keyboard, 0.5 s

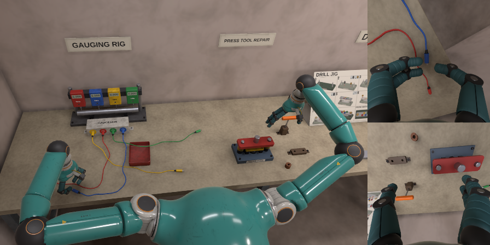R 505 858 900, -3 100 9, -99 -2 -13, 126, tips 0 -75 146, 12 74 147, -12 74 147. L -403 1013 630, 0 100 1, -44 1 -90, 20, tips 0 19 130, 12 -18 130, -12 -18 131. Base. Camera 1923, 4 70 71, 100 -5 0

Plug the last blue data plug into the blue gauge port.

L> d3 f46 w5 q3 x1
